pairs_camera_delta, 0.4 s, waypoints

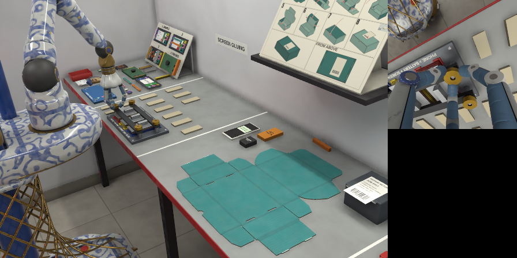R -344 -106 1850, 10 89 45, 46 -44 77, 24, tips 0 -19 147, 18 10 146, -17 10 146. Base. Camera 808, -7 -88 -47

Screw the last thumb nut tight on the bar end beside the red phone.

position x=+1 y=-1 z=-1 rotation rx=+4.5 ry=+48.2 rz=+25.1 grip=-14 thumb thumb_x=+0 thumb_y=+9 thumb_z=-4 index index_x=-9 index_y=-3 index_z=-4 middle middle_x=+10 middle_y=-9 middle_z=-6 | base forward=+0 left=+0 turn_left=+0.0
